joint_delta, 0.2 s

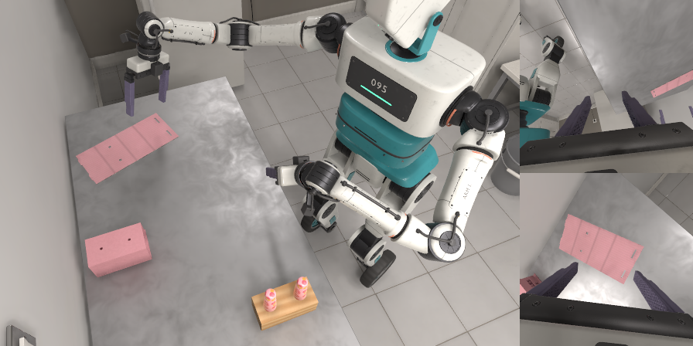R joints 54 60 -20 68 -118 98 -112, 542 -561 139, 32 4 -95, -92 -23 -32, 128. L joints 65 23 -63 100 95 -74 128, 391 -84 128, -19 -65 -73, 87 -45 18, 71. Torso joints 368. Base. Camera 883 373 1027, -39 -44 -81, -75 66 0

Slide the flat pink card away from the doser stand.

R485488501462482448525500 L464435468466435598582482
